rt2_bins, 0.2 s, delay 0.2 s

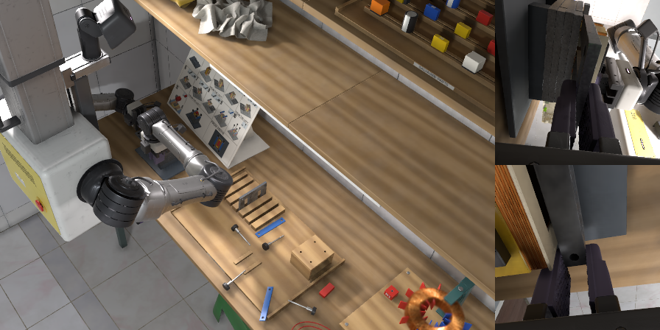R 375 117 74, 0 0 -100, -5 -100 0, 18. L 445 259 68, -5 -100 -4, 0 -4 100, 8. Base. Camera -344 -1048 1544, 47 47 -74, 73 -68 3

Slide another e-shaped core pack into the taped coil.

0 128 128 127 128 128 127 163 128 128 128 128 128 128 255 128 128 128
